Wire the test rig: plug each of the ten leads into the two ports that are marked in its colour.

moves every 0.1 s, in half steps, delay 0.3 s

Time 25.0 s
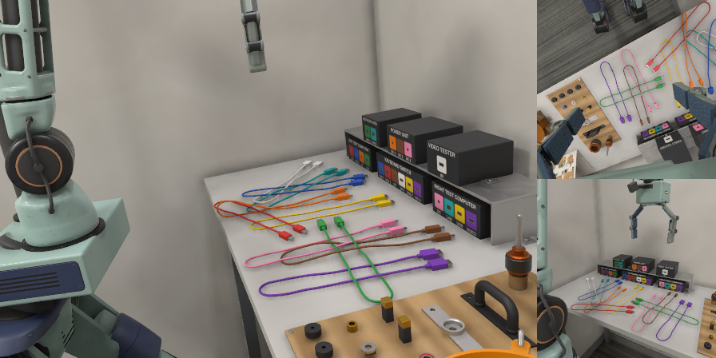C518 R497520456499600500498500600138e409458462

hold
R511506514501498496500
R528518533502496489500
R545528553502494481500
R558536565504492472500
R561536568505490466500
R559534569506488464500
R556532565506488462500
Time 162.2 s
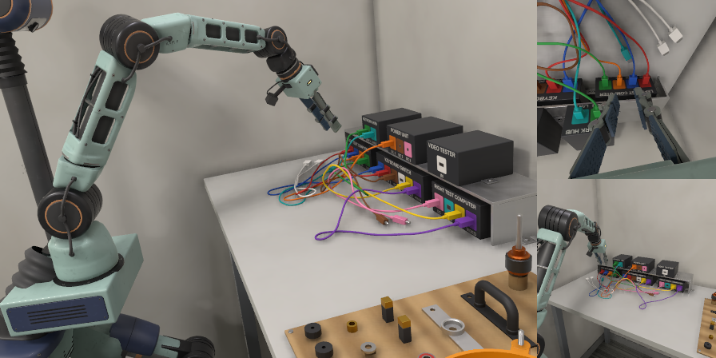C518 R533578576544583534439500580028e436504498

R468538532502466500500e533518472
R465538535502464500500e535522474
R461544537502464500500e534526480
R459546538502466500500
R463542535502472500500
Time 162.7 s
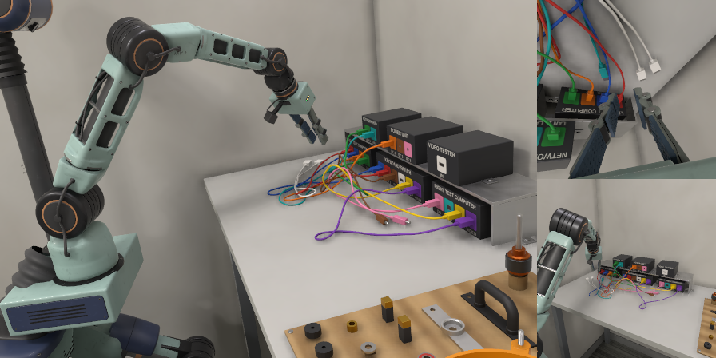C518 R525588585533582546419500558028e442508491

R468534530502480500500
R480520519
hold
R500500500500500500500
hold
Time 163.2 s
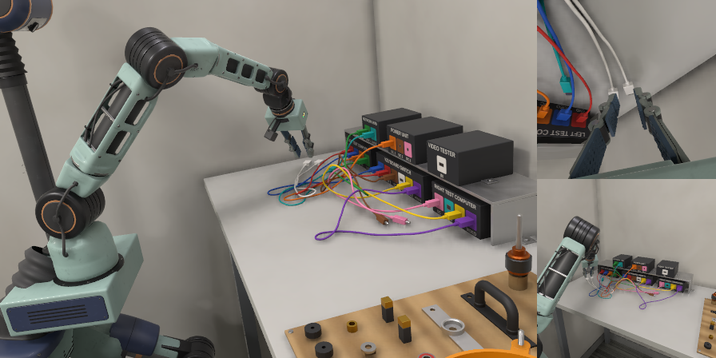C518 R516597593523581554408500539028e449513490

R500502500
R500518500
R498534502
R503538512
R507528521
R512514524500502500500
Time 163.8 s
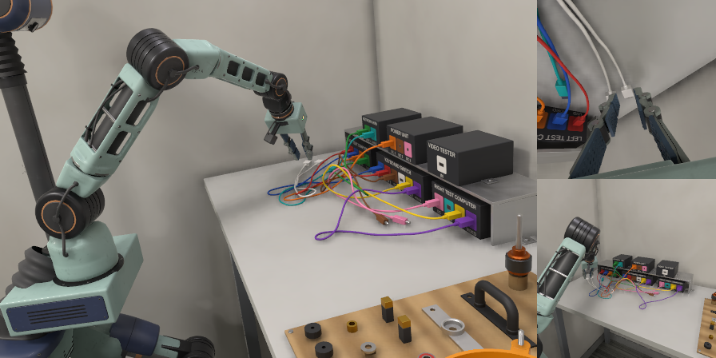C518 R516602594522581554408500539028e450514491

R510504524
R505502515
hold
hold
R500500500
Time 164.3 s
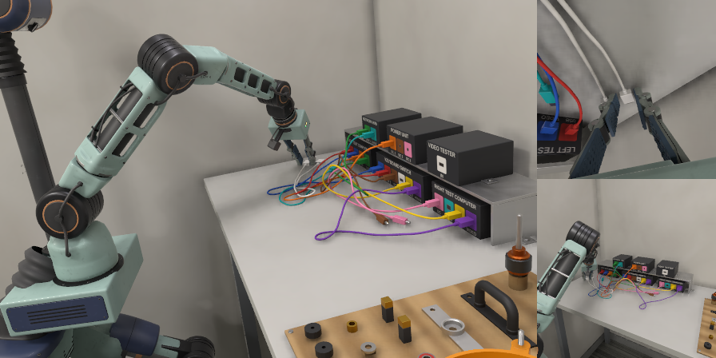C518 R518605599523581553408500540028e453517496

hold
R500498502500498500500
R503498505500496500472
R503500503500496500500
hold
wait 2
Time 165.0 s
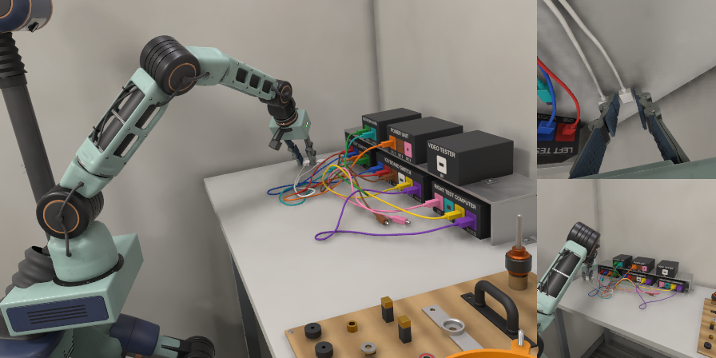C518 R518605599522581554407500538023e454519496

hold
hold
hold
R502474491
R505448476
R514440446500508500500
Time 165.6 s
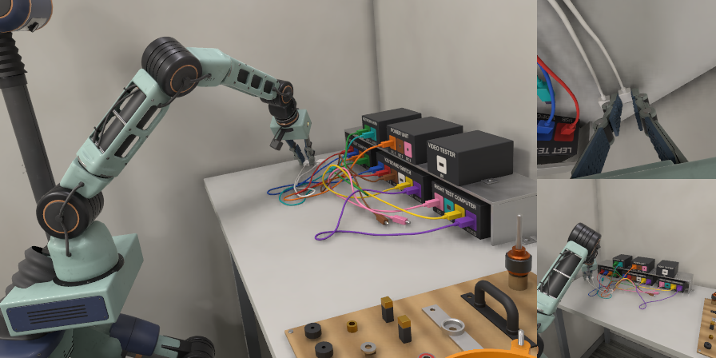C518 R518605599522581554407500538019e454519495

R521446421500518500500
R524448406500526500500
R524448404500530500500
R522450409500534500500
R523452413498536500500
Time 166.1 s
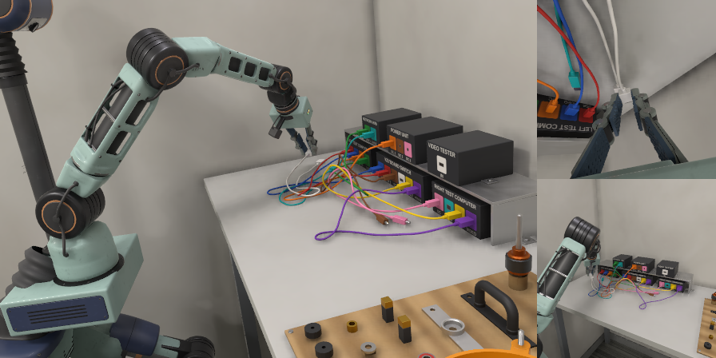C518 R522590583528581551412500548019e444510487

R522454415498538500500
R522458417498538500500
R522464415500538500500
R523474413500538500500e459482501
R524488406498538500500
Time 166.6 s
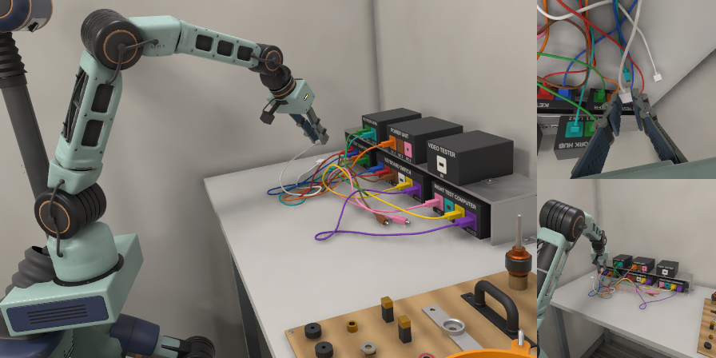C518 R528578559544581539434500575019e427499484

R527498400498536500500
R528504395500534500500
R526512396500532500500
R522534407498526500500
R524556425498518500500
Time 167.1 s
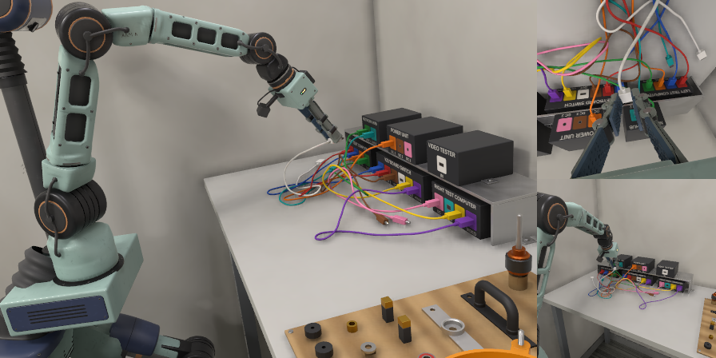C518 R534574533554581522463500593019e418496484

R534578460500510500500
R545586490
R547578508
R544564513
R533534511
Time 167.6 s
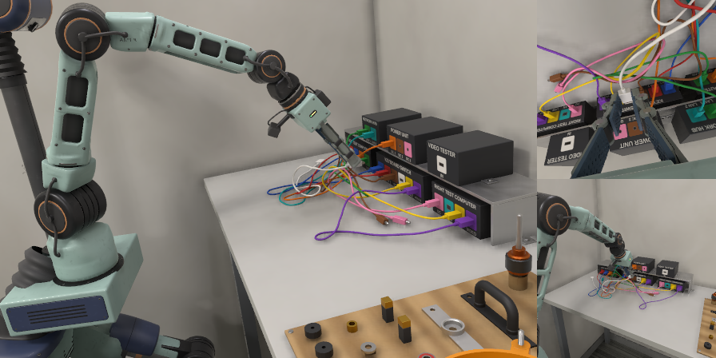C518 R543591517556581514477500597019e426499482

R525510509
hold
R505500503
hold
hold
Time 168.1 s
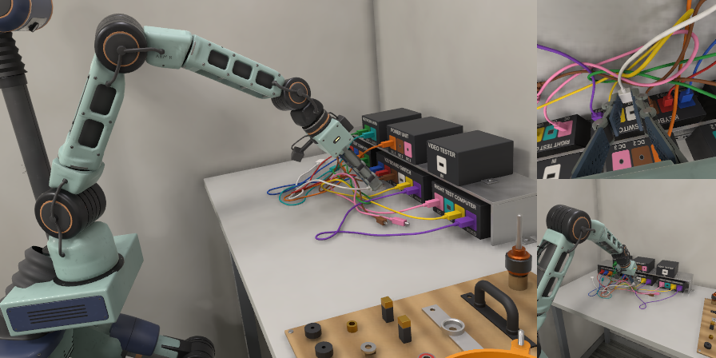C518 R551599519556581513477500597019e436504483

R524500507
R548498512
R546502512
R533500509
R526498506
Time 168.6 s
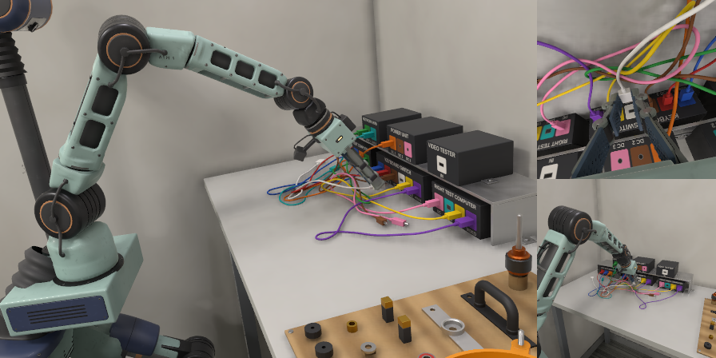C518 R556599521556582513477500597019e441507484

R526498504
R526500506
R530500507
hold
R519502504
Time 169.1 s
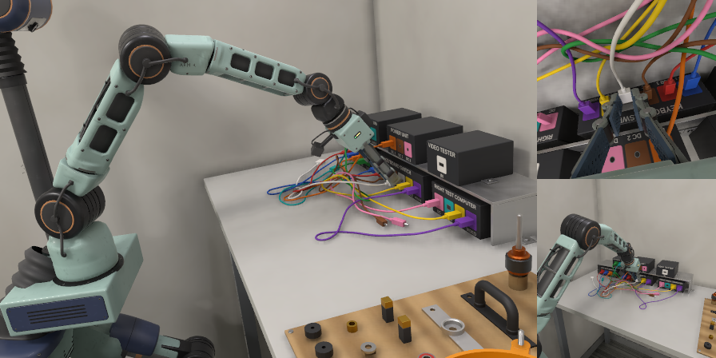C518 R562599522555582513477500597019e446511485

R519502504
hold
R517502504
R511502502e499498494
R502500500501500494510e492494492
R500500500501500496506e493494495
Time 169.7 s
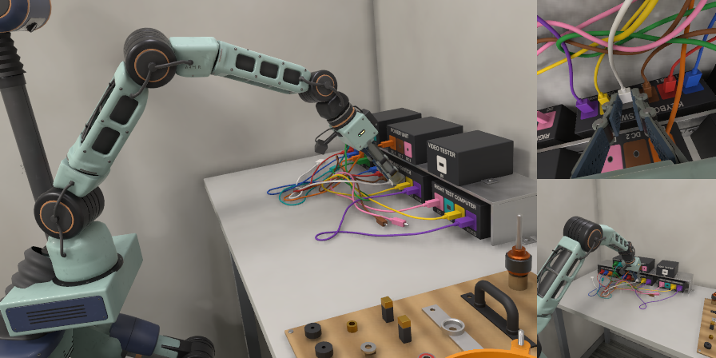C518 R563599522554583513477500597019e447512485

R500500500
hold
hold
hold
R498496498
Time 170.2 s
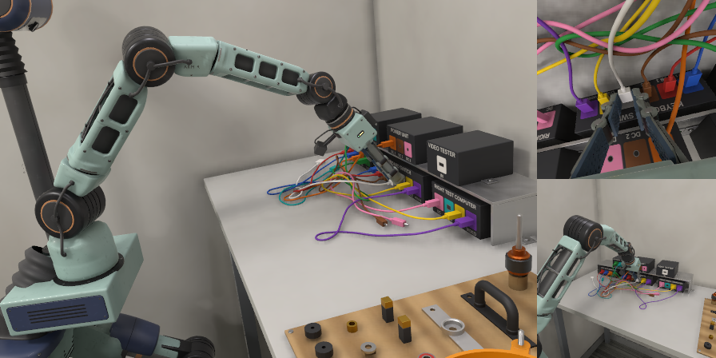C518 R563599522556582513477500597025e446511484

R487476497
R474452492
R456432487500504500500
R445430482500510500500
R453444472500522500500
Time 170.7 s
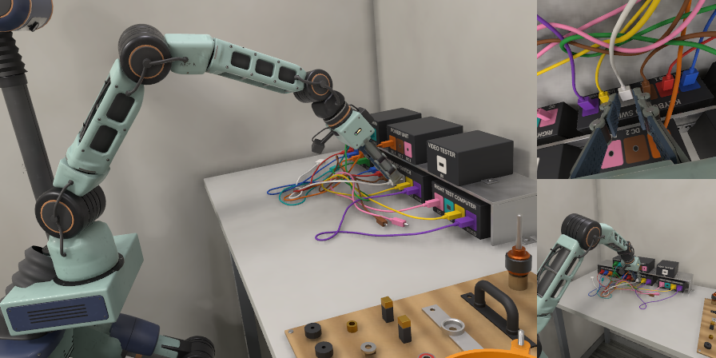C518 R560594521557581513477500597025e442508483

R468468460500532500500
R486492456500536502500
R496506456500538502500
R502514456498538500500
R503516460498538500500
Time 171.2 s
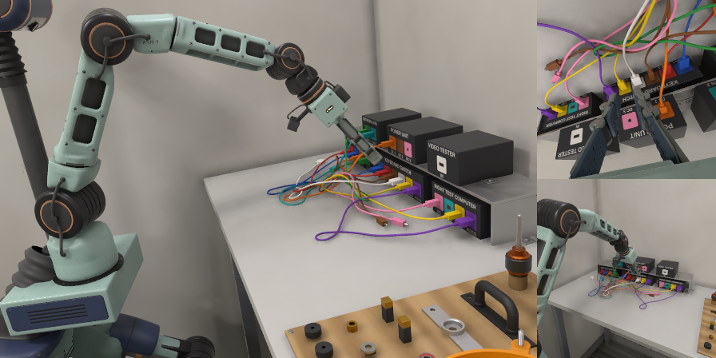C518 R550582512558581499502500600025e428500487

R503516460500538500500
R506514462500538500485
R504512462500538500500
R504516462498538500500
R503514460498538500500
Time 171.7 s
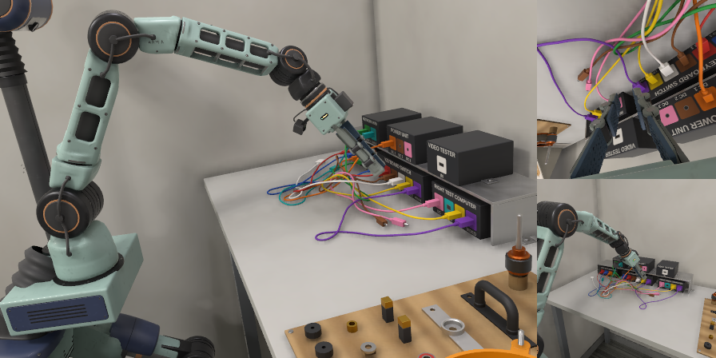C518 R551586501554581478538500593020e431501493

R503516458500538500500
R502516454500538500500
R504518454500536500500
R505520452500532500500
R504518454500526500500e528522496
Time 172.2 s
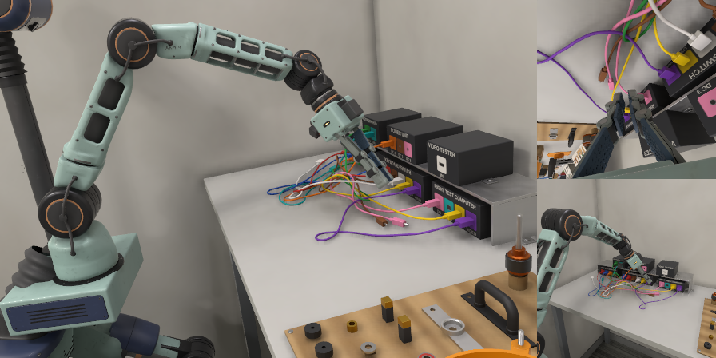C518 R551589491544581462565501576010e439506497

R502510471498516500500e517514494
hold
R500498500500500498500
hold
hold
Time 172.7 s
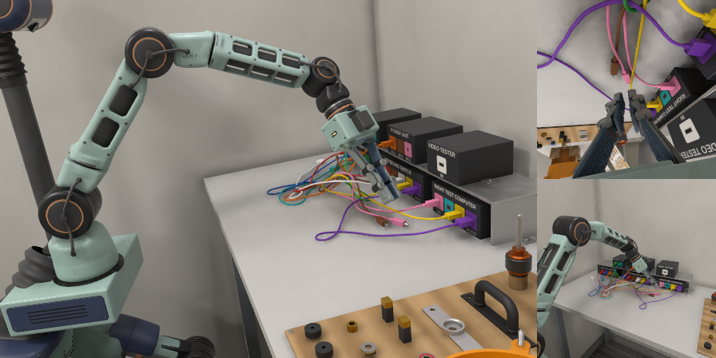C518 R552593482535581453579501562010e444510497

R499516488500504500500
R495532479500506500500
R498542482500506500500
R501536496
R513522513500492500500
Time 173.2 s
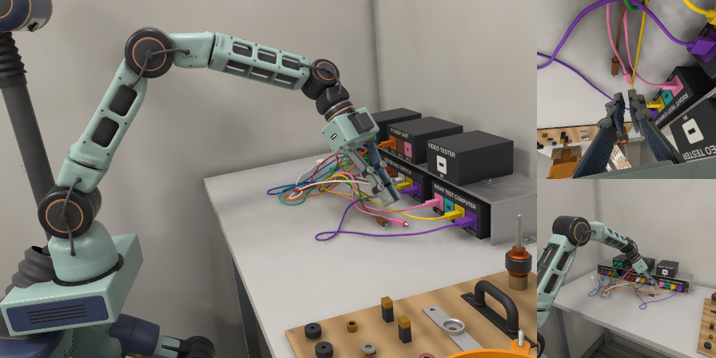C518 R551597478535581452581501559010e445511497

R521506520500482500511
R516500515500484500500
hold
hold
R500502500
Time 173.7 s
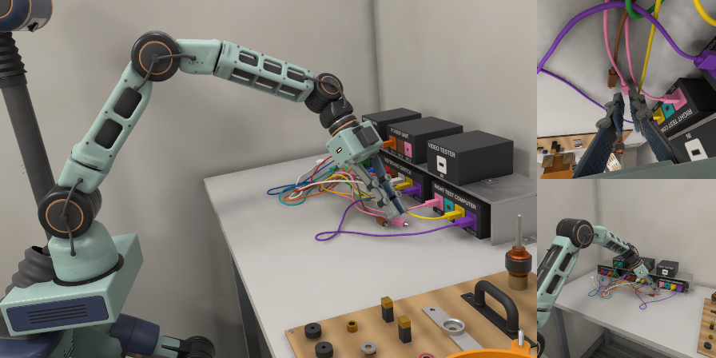C518 R554601481538581455576501565020e447512497

R500514500
R498522500
R498518502
hold
hold
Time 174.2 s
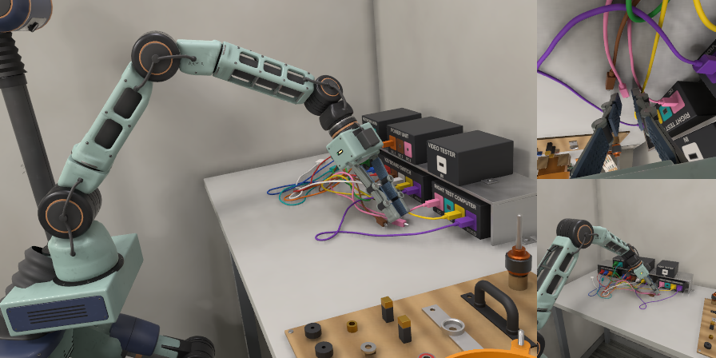C518 R554604481538581455575501566021e447513498

hold
R498500500500500500479
hold
R500500500
hold
hold
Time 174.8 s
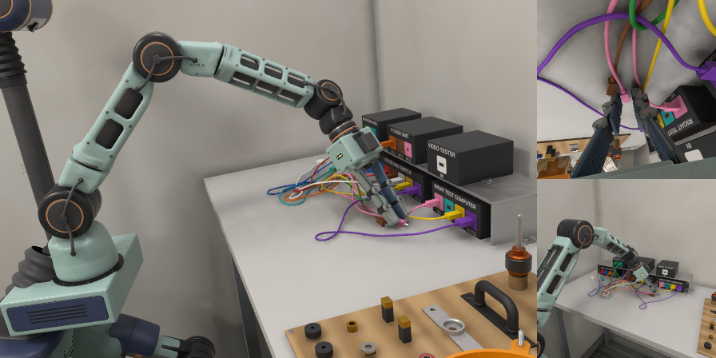C518 R554605481539581455575501566011e448513498

hold
R498488500500496500500
R494464499500490500500
R492448502500482500500
R493448506500474500500
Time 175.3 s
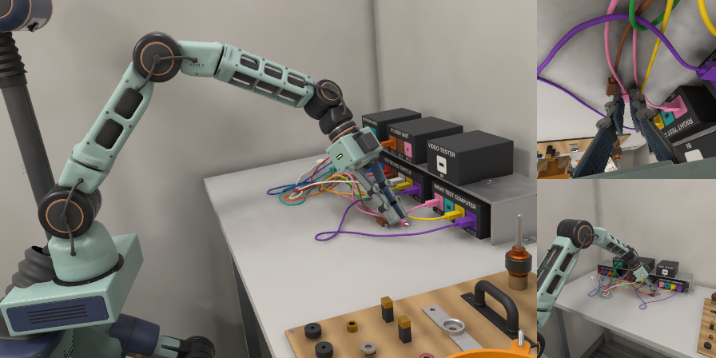C518 R554604481539581456575501567011e447512498

R496454509500468500500
R496462517500464502500
R497472523500464502500
R498478527500464500500
R496482530500464500500
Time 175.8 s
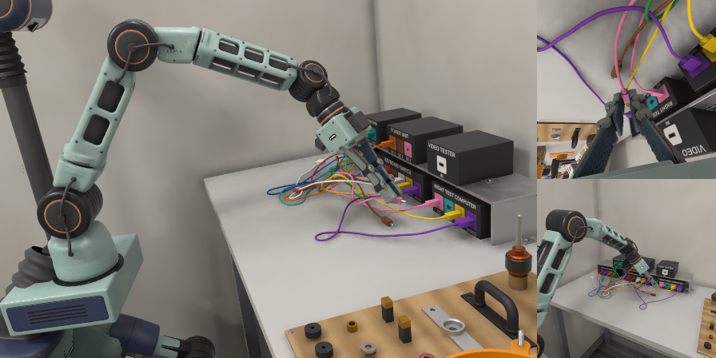C518 R552591484550581469552501585011e437504492

R497484531502464500500
R497486533502464500500
R497486533500464500500
R497486533500464502500
R497484533500464502500
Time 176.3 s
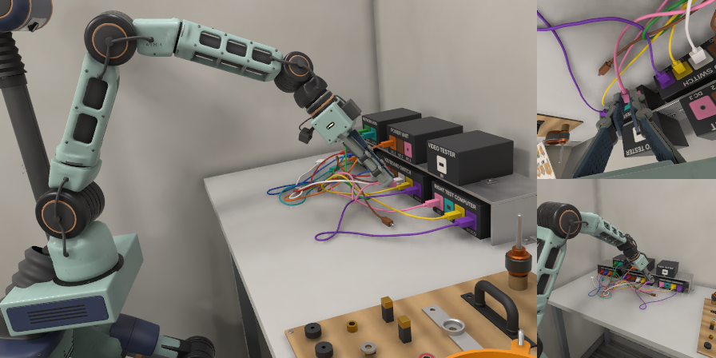C518 R552586492557581486524500597011e430501487

R498482535500464500500
R497480540500464500500
R496478544500468500500
R495478548502474500500
R501482541502482500500
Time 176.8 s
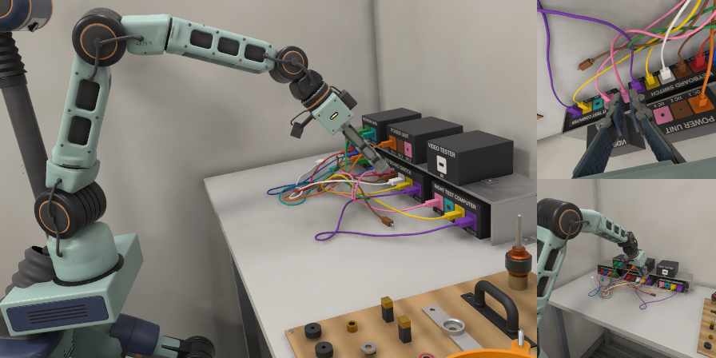C518 R551582502558581505490501600011e428500480

R513492522
R516500509
R509500502500500500500
hold
hold
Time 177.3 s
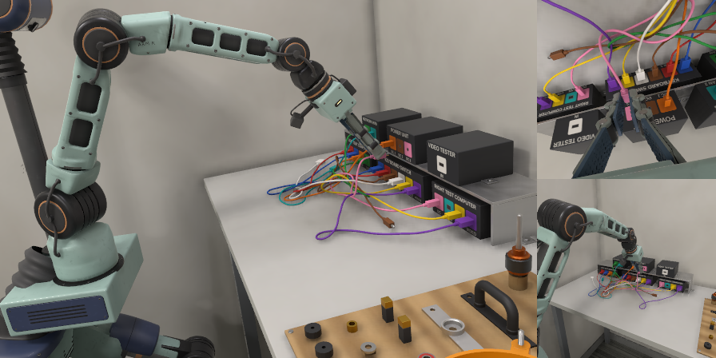C518 R552578510556581514477500597011e430501479

hold
R524500505501500494500e515510495
R545500510502500489500
R546502512
R533500509
R524500507
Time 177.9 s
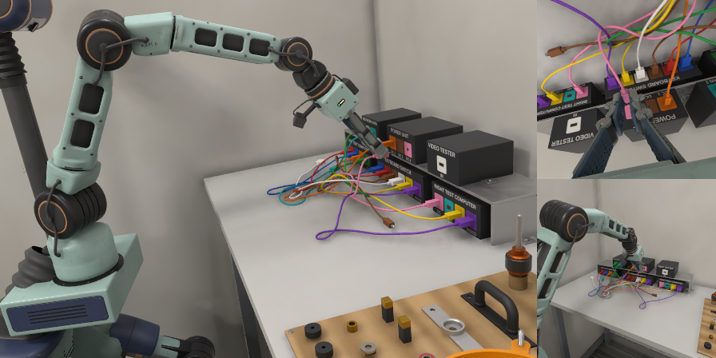C518 R556578511559580514477500597011e433503478

R524500505
R526498506
R530500507
R524500505
hold
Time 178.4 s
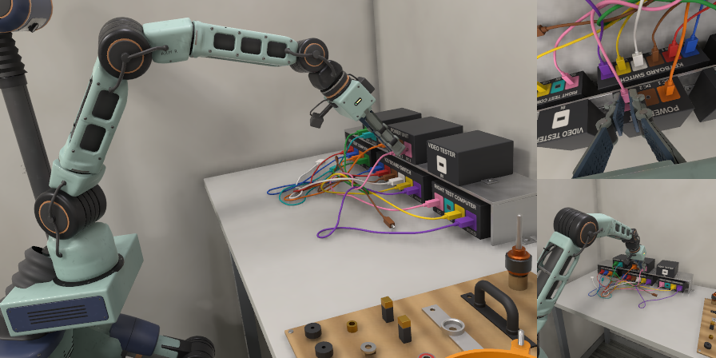C518 R564578513560579514477500597011e440507479

hold
R509500502
R500500500501500496510
R500500500501500496506
hold
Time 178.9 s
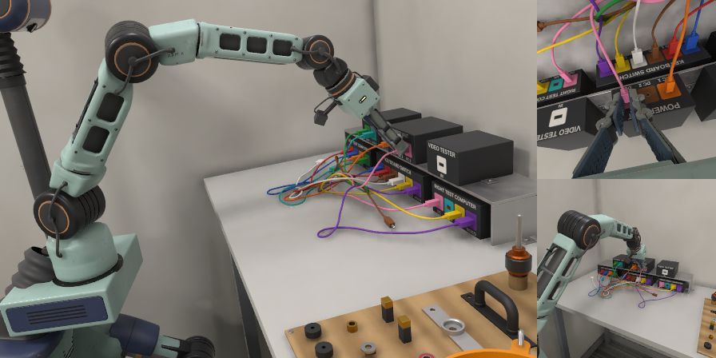C518 R565578513559580514477500597011e441508479

R498500498
R495496497
R485476497
R472456492500502500500
R458446487500508500500
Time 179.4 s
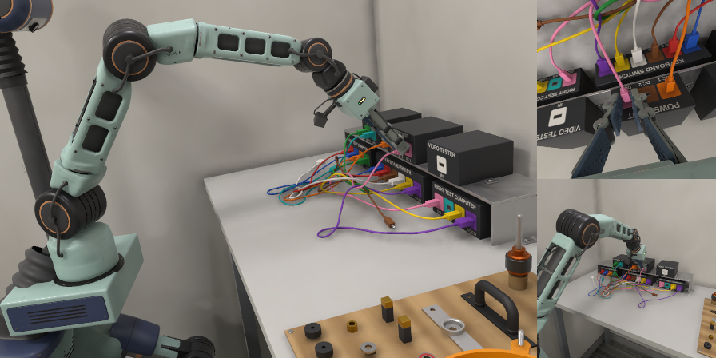C518 R565578513561578514477500597017e439507479

R453450482500518502500
R460476476500528502500
R475502473500534502500
R488520474500536502500
R495524477500538502500
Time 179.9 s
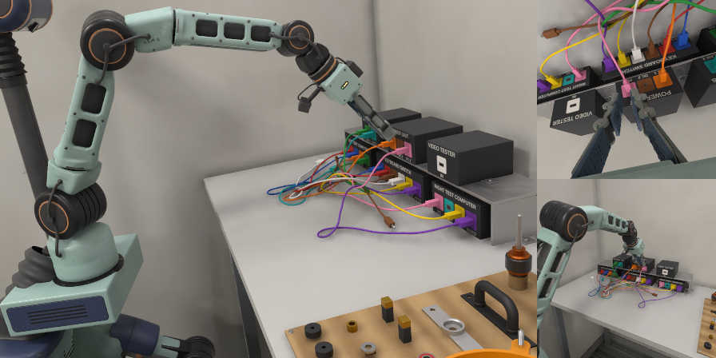C518 R554567509562578507489500599017e427500482

R497526478500538502500
R498526482500538502500
R498524482500538500500
R498524482500538500500
R498524482500538502500
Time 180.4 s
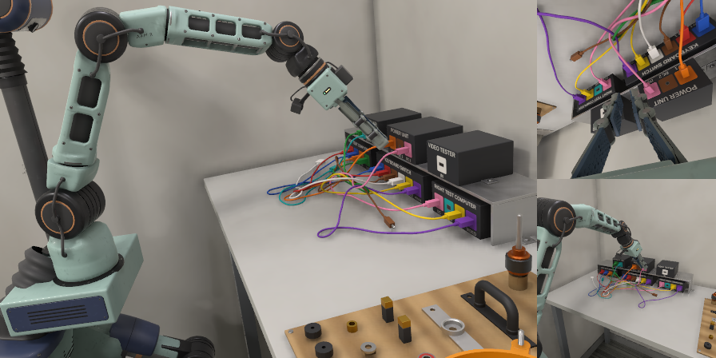C518 R553572503560579488521499598017e428500490

R498524484500536502500
R498524484500536502500
R498524482500538500503e535520517
R498524482500538500500
R496524482500538502500
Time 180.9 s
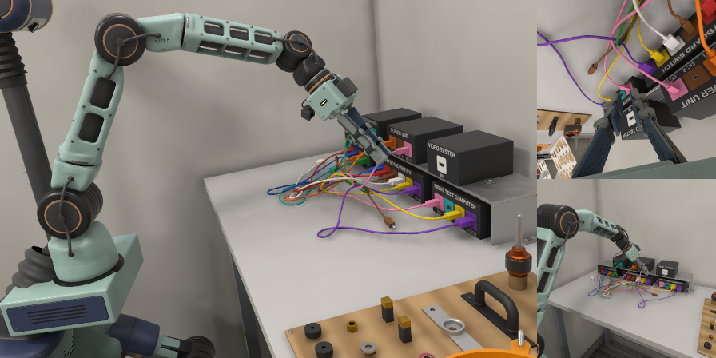C518 R552579498551580468553499585017e435504496

R496524484500538502500
R498526484500536500500
R498528482500536500500
R496528480500538502500
R498530480500538502500
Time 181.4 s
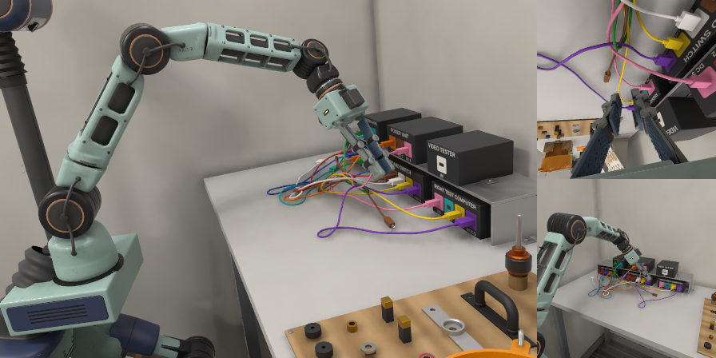C518 R551585494536580453580500560020e445511501

R498534480500536502500
R498536480500534500500
R496536484500530500500
R498524490500518500500
R499508496500506500500
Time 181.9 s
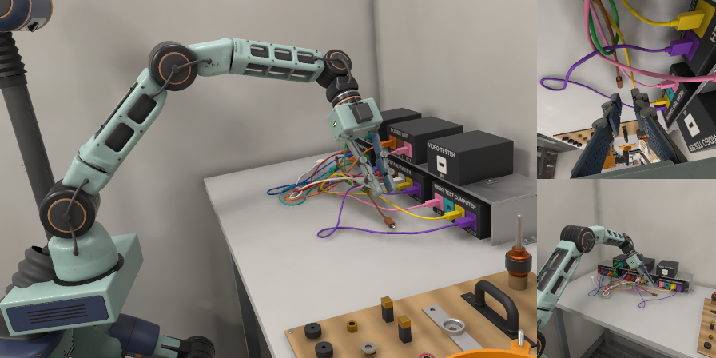C518 R550594488515581443596500527020e456522505

hold
hold
R503506493511498504500
R503514485524496505500
R504520481521498503500
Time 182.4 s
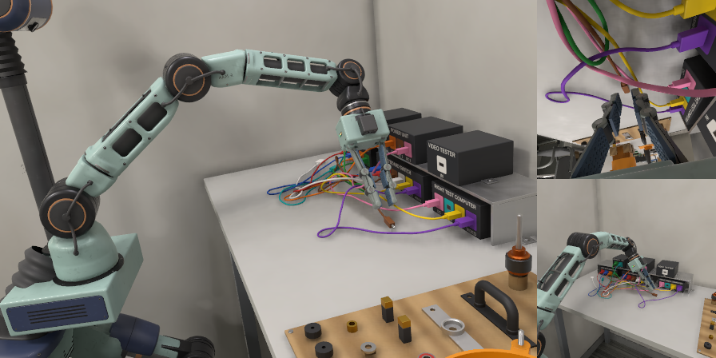C518 R550597487510581442598501518020e458525505

R503524485515498503500
R504524491
R502518491
hold
R500502498
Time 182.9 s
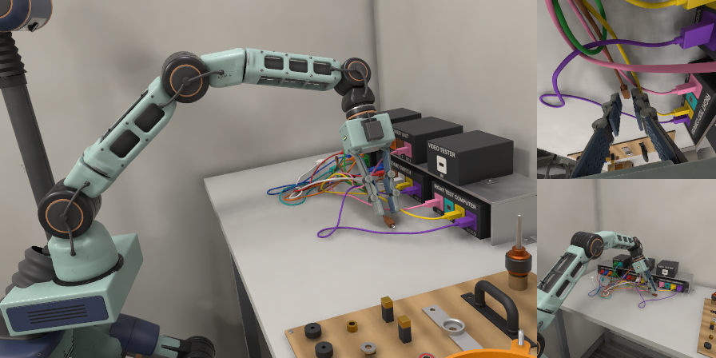C518 R550603483509589455598501521020e459525498

hold
R500500500500500500480
hold
hold
hold
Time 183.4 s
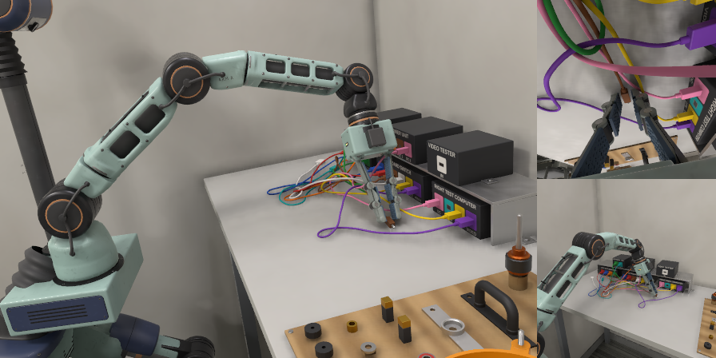C518 R550604482509589455598501521020e459525498

hold
hold
R500486500500498500500
R500462502500494500500
R499446506500486498500
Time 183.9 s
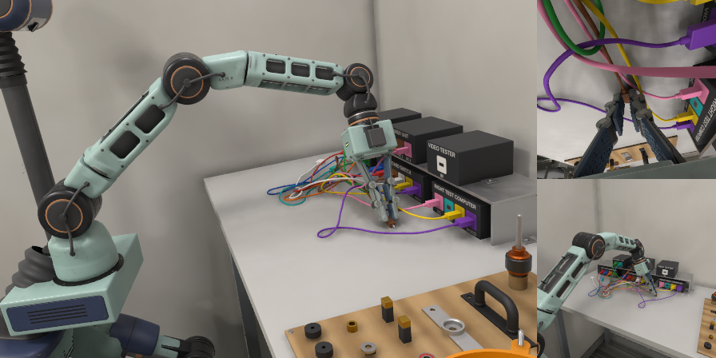C518 R551604483509589455598501521011e459525498

R499446513500476498500
R498454517497468497500e462460486
R499462521497464497500e462460484
R499466521500464498500
R499468523500464498500
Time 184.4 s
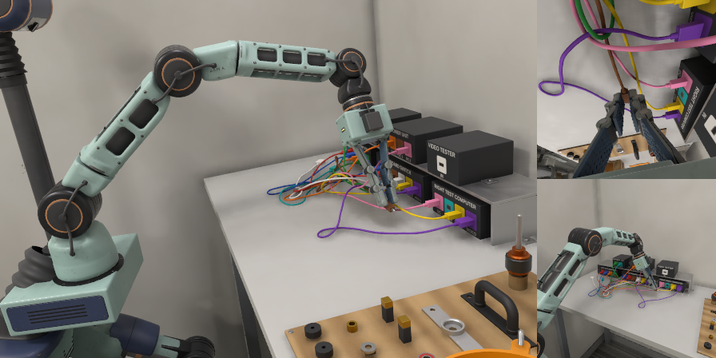C518 R550592485518588456593499537011e453517496

R499470521499464496500
R499472521499464496500
R498474519498464498500
R499476521498464498500
R499474521499466496500
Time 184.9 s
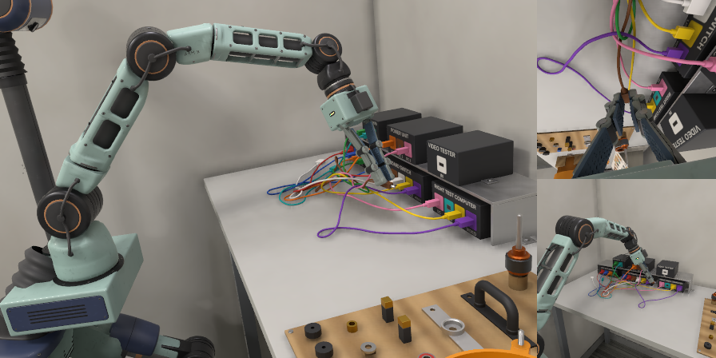C518 R550583490535587464575497566011e442508493

R499474521499464496500
R499476521499464496500
R499478523499464496500
R497478523497464497500
R498480527498466498500
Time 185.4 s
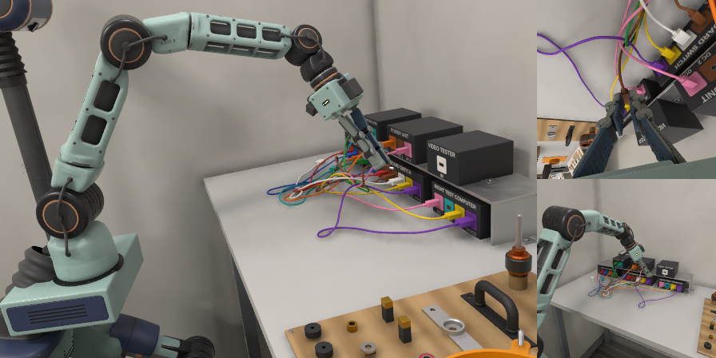C518 R550577496546585475551497586011e433502490

R497484531500466498500
R497488531499464496500
R495490534499464496500
R496494536498464498500
R497500540497464497500
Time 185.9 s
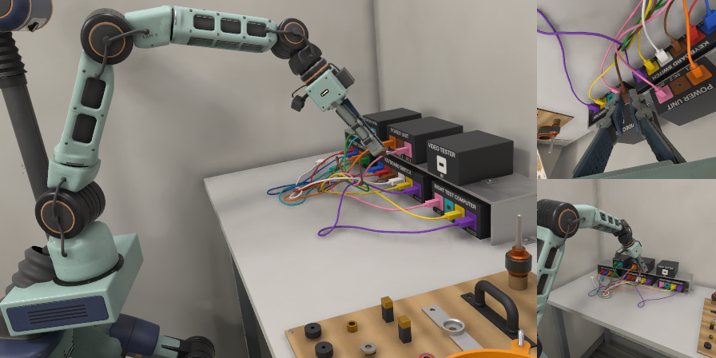C518 R550572503554583491520498598011e427499486

R495510542499464496500
R495524542500468498500
R496536538500476498500
R502534528500486498500
R512518516500494500500
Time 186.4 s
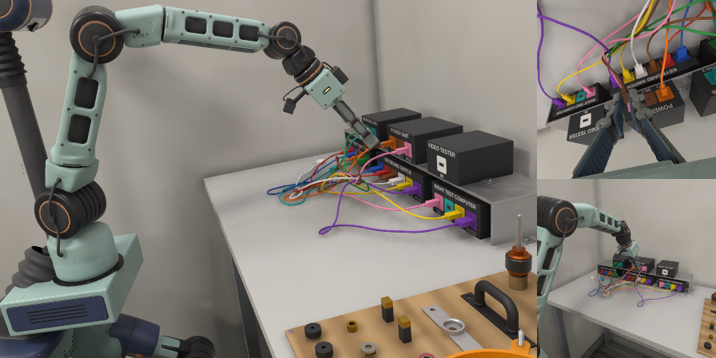C518 R549573514557582509486500599011e426499483

R514506507
R509500502
hold
hold
hold
